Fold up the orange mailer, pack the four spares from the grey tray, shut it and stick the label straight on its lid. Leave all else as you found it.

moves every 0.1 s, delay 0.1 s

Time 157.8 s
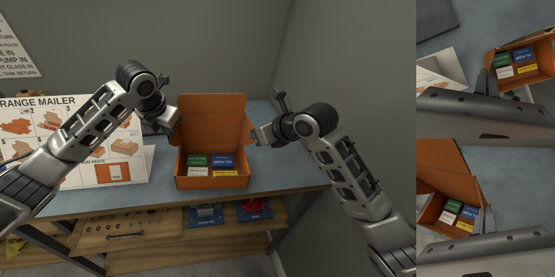C542 R533587353470569566588494546002e584590268 L471585350511593535591505459002e417569290 E500541

R493501497502517503500 L507502497501483498500
R493502497502517503500 L507502497501483498500
R493501498502517503500 L507502497501483497500
R493501498502517503500 L507502498501483497500
R494502498502517503500 L507502498501483497500
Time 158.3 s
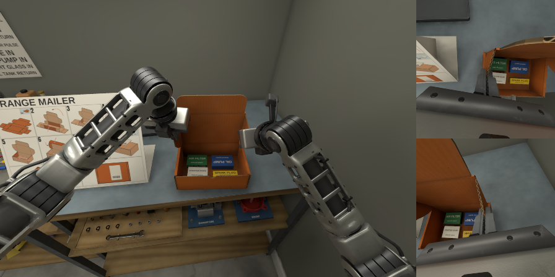C542 R530588351490565575599498514002e573595267 L474586349502591541600502490002e422572290 E500541

R496504496507511502500 L504505495506489498500
R499508492514504501500 L501509491513496500500
R501510490517500500500 L500512488516500501500
R502511490517499500500 L499513488517501501500
R502512491518499500500 L499514490517501501500
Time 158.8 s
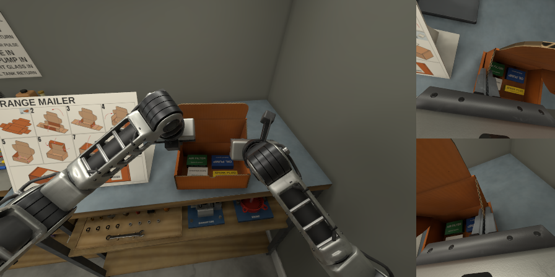C542 R528591348501550587600502498002e571600256 L477589345497582557600499506002e421578285 E500541

R502512491518500500500 L499514491517500501500
R501513492517500499500e507503468 L499515492517500501500
R501513494518500499500e503503471 L499515493517501501500
R500509496512499500500e499502479 L499511495512501501500
R500504498504500500500e498501491 L499505497
